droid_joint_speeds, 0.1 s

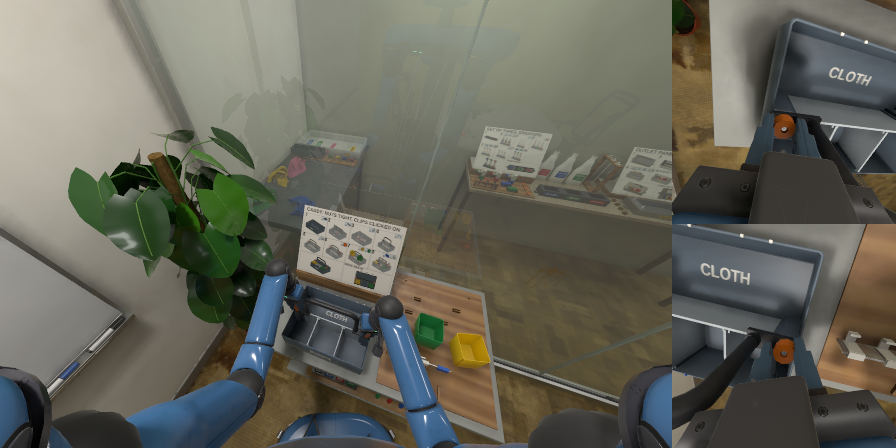R joints -12 -7 107 8 -94 13, 402 -112 168, 7 16 -98, 2 -99 -16, 25. L joints -4 13 85 10 -101 -12, 498 148 167, -7 -16 -98, -29 -94 18, 25. Torso joints 815. Base. Camera 112 0 994, 71 0 -71, 0 -100 0

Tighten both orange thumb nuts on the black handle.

[0.00, 0.02, -0.02, 0.02, -0.02, 2.22, 1.00, -0.01, 0.01, -0.01, -0.02, -0.01, -2.20, 1.00, 0.000, 0.000, 0.000, 0.00]
